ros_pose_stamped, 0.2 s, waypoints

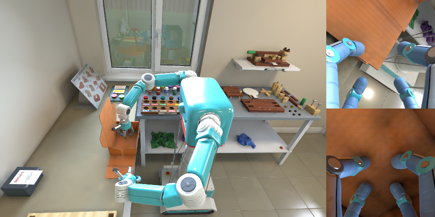R 509 10 15, 0 -1 -100, 0 -100 1, 39, tips 0 -26 123, 26 0 123, 0 27 123, -26 0 123. L 441 343 19, -2 -74 -67, -3 -67 74, 55, tips 0 34 123, 34 0 123, 0 -34 123, -34 0 123. Base. Camera 331 896 877, -7 -81 -58, -100 4 5
right_pose: {position: {x: 0.5088, y: 0.0095, z: 0.0151}, orientation: {x: 1.000, y: -0.001, z: 0.001, w: 0.004}}
right_gripper: {position: 0.0392}
right_thumb: {thumb_x: 0.0000, thumb_y: -0.0260, thumb_z: 0.1230}
right_index: {index_x: 0.0264, index_y: 0.0000, index_z: 0.1230}
right_middle: {middle_x: 0.0000, middle_y: 0.0266, middle_z: 0.1230}
right_ring: {ring_x: -0.0264, ring_y: 0.0000, ring_z: 0.1230}
left_pose: {position: {x: 0.4412, y: 0.3432, z: 0.0188}, orientation: {x: 0.914, y: -0.017, z: -0.004, w: 0.404}}
left_gripper: {position: 0.0547}
left_thumb: {thumb_x: 0.0000, thumb_y: 0.0345, thumb_z: 0.1229}
left_index: {index_x: 0.0341, index_y: 0.0000, index_z: 0.1231}
left_middle: {middle_x: 0.0000, middle_y: -0.0336, middle_z: 0.1229}
left_ring: {ring_x: -0.0340, ring_y: 0.0000, ring_z: 0.1231}
base: {forward: 0.0000, left: 0.0000, turn_left: 0.000}

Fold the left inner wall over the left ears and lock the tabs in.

right_pose: {position: {x: 0.5086, y: 0.0087, z: 0.0047}, orientation: {x: 1.000, y: -0.001, z: 0.001, w: 0.007}}
right_gripper: {position: 0.0426}
right_thumb: {thumb_x: 0.0000, thumb_y: -0.0295, thumb_z: 0.1243}
right_index: {index_x: 0.0283, index_y: 0.0000, index_z: 0.1240}
right_middle: {middle_x: 0.0000, middle_y: 0.0265, middle_z: 0.1233}
right_ring: {ring_x: -0.0284, ring_y: 0.0000, ring_z: 0.1249}
left_pose: {position: {x: 0.4425, y: 0.3431, z: 0.0190}, orientation: {x: 0.915, y: -0.016, z: -0.005, w: 0.404}}
left_gripper: {position: 0.0548}
left_thumb: {thumb_x: 0.0000, thumb_y: 0.0352, thumb_z: 0.1231}
left_index: {index_x: 0.0340, index_y: 0.0000, index_z: 0.1235}
left_middle: {middle_x: 0.0000, middle_y: -0.0337, middle_z: 0.1231}
left_ring: {ring_x: -0.0337, ring_y: 0.0000, ring_z: 0.1231}
